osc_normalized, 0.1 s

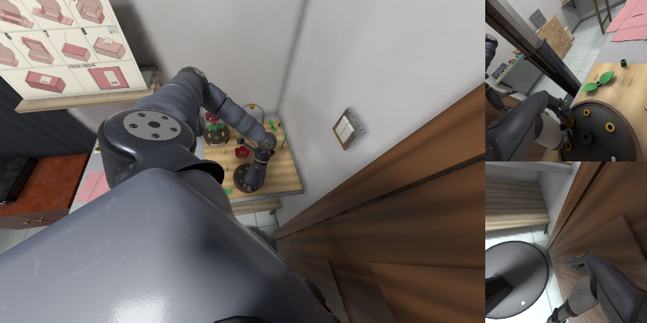R 153 -164 807, -43 0 -90, 89 15 -43, 96, tips 15 -12 123, 21 106 124, 4 106 125, -13 107 122, -28 104 102. L 293 242 855, 0 0 -100, 89 45 0, 15, tips 9 -32 123, 24 -65 126, 6 -58 124, -10 -43 56, -22 -42 51. Base. Head 51 60. Camera 92 52 1537, 31 38 -87, 77 -63 0

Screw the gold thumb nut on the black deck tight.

[0.000, 0.000, 0.000, 0.000, 0.000, 0.000, -1.00, 0.000, 0.000, 0.000, 0.000, 0.000, 0.000, 0.000, 0.000, 0.000, 0.000, 0.000, 0.000, 0.000, 0.000, 0.000, 0.000, 0.000, 0.000, 0.000, 0.000, 0.000, 0.41, 0.011, 0.013, 0.003, -0.001, -0.007, -0.003, 0.003, -0.032, 0.003, 0.000, 0.004, 0.010, -0.001, 0.003, 0.009, 0.000, 0.000, 0.000, 0.000, 0.000]
